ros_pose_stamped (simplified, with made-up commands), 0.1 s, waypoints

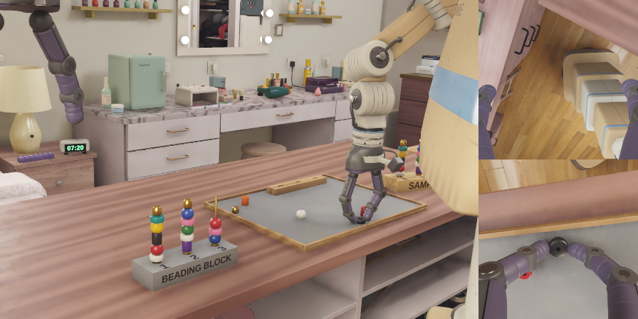R 241 -421 24, 0 0 -100, 61 79 0, 18, tips 0 -17 146, 0 17 146. L 453 280 307, 0 0 -100, 0 -100 0, 126, tips 0 75 146, 0 -74 147. Base. Camera 95 687 410, 34 -91 -25, -93 -36 4
right_pose: {position: {x: 0.2405, y: -0.4214, z: 0.0240}, orientation: {x: -0.324, y: -0.946, z: 0.000, w: 0.002}}
right_gripper: {position: 0.0181}
right_thumb: {thumb_x: 0.0000, thumb_y: -0.0175, thumb_z: 0.1456}
right_index: {index_x: 0.0000, index_y: 0.0173, index_z: 0.1463}
left_pose: {position: {x: 0.4535, y: 0.2797, z: 0.3073}, orientation: {x: -1.000, y: 0.000, z: 0.001, w: 0.001}}
left_gripper: {position: 0.1261}
left_thumb: {thumb_x: 0.0000, thumb_y: 0.0746, thumb_z: 0.1460}
left_index: {index_x: 0.0000, index_y: -0.0740, index_z: 0.1466}
base: {forward: 0.0000, left: 0.0000, turn_left: 0.000}

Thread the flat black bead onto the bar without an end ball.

right_pose: {position: {x: 0.2405, y: -0.4209, z: 0.0251}, orientation: {x: -0.324, y: -0.946, z: 0.000, w: 0.002}}
right_gripper: {position: 0.0027}
right_thumb: {thumb_x: 0.0000, thumb_y: -0.0145, thumb_z: 0.1448}
right_index: {index_x: 0.0000, index_y: 0.0130, index_z: 0.1455}
left_pose: {position: {x: 0.4534, y: 0.2802, z: 0.3073}, orientation: {x: -1.000, y: 0.000, z: 0.001, w: 0.000}}
base: {forward: -0.0004, left: -0.0008, turn_left: 0.000}
